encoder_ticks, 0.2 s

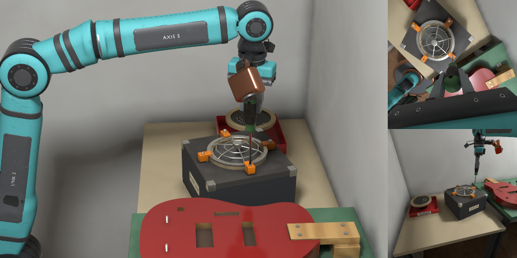R joints 33 7 78 0 95 114, 614 -356 1095, 0 0 -100, 55 -83 0, 31. Base. Camera -357 -1456 1814, 52 72 -47, 81 -59 -2
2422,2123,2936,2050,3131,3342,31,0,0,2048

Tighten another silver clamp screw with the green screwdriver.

2420,2121,2935,2046,3131,3372,22,0,0,2048
